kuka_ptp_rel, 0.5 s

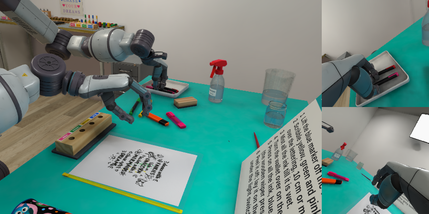R joints 66 23 -72 109 -13 -57 64, 702 163 121, 52 24 -82, 74 35 57, 30, tips 21 32 153, 34 83 154, 9 83 154. L joints 29 45 -1 101 7 -101 86, 592 628 25, 0 2 -100, -8 -100 -2, 15, tips 22 -40 153, 33 -76 154, 9 -74 153. Torso joints 467. Base. Camera 984 -428 450, -30 85 -43, 93 35 4

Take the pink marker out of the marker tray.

R: PTP_REL {A1 -0.01, A2 0.01, A3 0.01, A4 0.07, A5 -0.01, A6 -0.05, A7 -0.01}
L: PTP_REL {A1 -0.02, A2 0.05, A3 0.07, A4 0.11, A5 0.04, A6 -0.09, A7 -0.03}
L: GRIP(8.4)
L: SET_thumb({thumb_x -0.9, thumb_y -1.6, thumb_z 0.1})
L: SET_index({index_x 0.3, index_y 7.4, index_z -0.5})
L: SET_middle({middle_x -0.3, middle_y 3.7, middle_z -1.4})
